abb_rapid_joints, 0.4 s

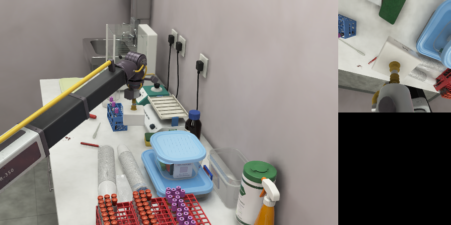R joints 5 103 169 185 0 -104 5, 857 -75 192, 0 0 -100, -18 -98 0, 0. Torso joints 550. Camera -463 -860 913, 82 39 -43, 46 -88 7
MoveAbsJ [5.3,103.5,169.1,185.2,0.0,-103.6,4.9], vmax, fine, tool0;
g_MoveTo 0.0;
Set_torso [550.0];

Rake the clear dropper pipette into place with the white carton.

MoveAbsJ [-0.7,99.3,168.6,184.2,0.0,-99.5,15.2], vmax, fine, tool0;
